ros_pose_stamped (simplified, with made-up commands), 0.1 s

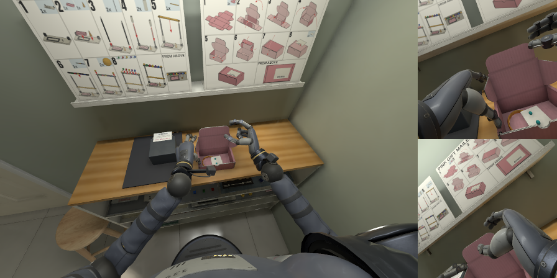R 512 -158 1019, 55 83 -2, 78 -51 36, 46, tips 15 17 125, 24 77 125, 6 78 125, -10 40 66, -21 39 59. L 505 -13 921, 56 -31 -77, -83 -11 -55, 96, tips 15 12 122, 23 -106 124, 6 -107 125, -10 -40 66, -21 -39 60. Base. Head -9 49. Camera 126 -12 1422, 65 -10 -75, -15 -99 0
right_pose: {position: {x: 0.5119, y: -0.1579, z: 1.0185}, orientation: {x: -0.556, y: -0.446, z: -0.668, w: 0.211}}
right_gripper: {position: 0.0460}
right_thumb: {thumb_x: 0.0151, thumb_y: 0.0166, thumb_z: 0.1245}
right_index: {index_x: 0.0235, index_y: 0.0774, index_z: 0.1251}
right_middle: {middle_x: 0.0059, middle_y: 0.0777, middle_z: 0.1253}
right_ring: {ring_x: -0.0095, ring_y: 0.0404, ring_z: 0.0662}
right_little: {little_x: -0.0213, little_y: 0.0388, little_z: 0.0594}
left_pose: {position: {x: 0.5054, y: -0.0125, z: 0.9209}, orientation: {x: -0.670, y: 0.662, z: -0.325, w: 0.091}}
left_gripper: {position: 0.0960}
left_thumb: {thumb_x: 0.0150, thumb_y: 0.0116, thumb_z: 0.1219}
left_index: {index_x: 0.0235, index_y: -0.1055, index_z: 0.1244}
left_middle: {middle_x: 0.0064, middle_y: -0.1065, middle_z: 0.1252}
left_ring: {ring_x: -0.0097, ring_y: -0.0400, ring_z: 0.0662}
left_little: {little_x: -0.0211, little_y: -0.0388, little_z: 0.0596}
base: {forward: 0.0000, left: 0.0000, turn_left: 0.000}
head: {pan: -0.152, tilt: 0.852}

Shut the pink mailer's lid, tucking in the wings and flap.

right_pose: {position: {x: 0.5451, y: -0.1573, z: 1.0343}, orientation: {x: -0.605, y: -0.429, z: -0.625, w: 0.245}}
right_gripper: {position: 0.0462}
right_thumb: {thumb_x: 0.0151, thumb_y: 0.0157, thumb_z: 0.1248}
right_index: {index_x: 0.0235, index_y: 0.0775, index_z: 0.1252}
right_middle: {middle_x: 0.0059, middle_y: 0.0776, middle_z: 0.1252}
right_ring: {ring_x: -0.0096, ring_y: 0.0399, ring_z: 0.0669}
right_little: {little_x: -0.0212, little_y: 0.0388, little_z: 0.0594}
left_pose: {position: {x: 0.5058, y: -0.0123, z: 0.9152}, orientation: {x: -0.669, y: 0.662, z: -0.325, w: 0.094}}
left_thumb: {thumb_x: 0.0124, thumb_y: 0.0168, thumb_z: 0.1198}
left_index: {index_x: 0.0241, index_y: -0.1047, index_z: 0.1243}
left_middle: {middle_x: 0.0064, middle_y: -0.1067, middle_z: 0.1251}
left_ring: {ring_x: -0.0097, ring_y: -0.0399, ring_z: 0.0659}
left_little: {little_x: -0.0209, little_y: -0.0387, little_z: 0.0596}
base: {forward: 0.0001, left: 0.0000, turn_left: 0.000}
head: {pan: -0.150, tilt: 0.850}
